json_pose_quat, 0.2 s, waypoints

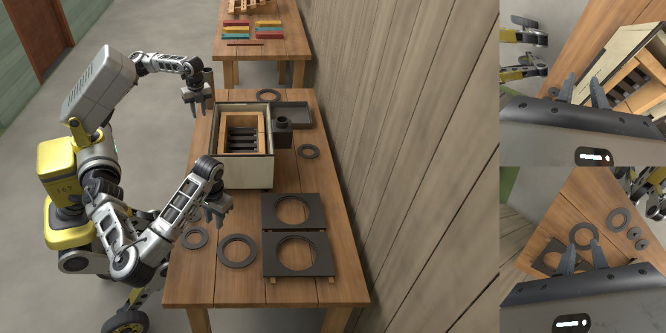R 329 -401 250, -1 1 -100, -54 84 1, 29. L 452 156 245, 0 0 -100, 100 0 0, 29. Base. Camera 177 -1039 1065, 28 68 -68, 92 -39 -1
{"right": {"position": [0.329, -0.401, 0.250], "rotation": [0.002, 0.282, -0.959, -0.005], "gripper": 0.029}, "left": {"position": [0.452, 0.156, 0.245], "rotation": [0.001, 0.707, 0.707, 0.001], "gripper": 0.029}, "base": [0.000, 0.000, 0.000]}

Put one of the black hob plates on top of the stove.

{"right": {"position": [0.330, -0.401, 0.250]}, "left": {"position": [0.452, 0.157, 0.245]}, "base": [-0.049, 0.001, -0.041]}
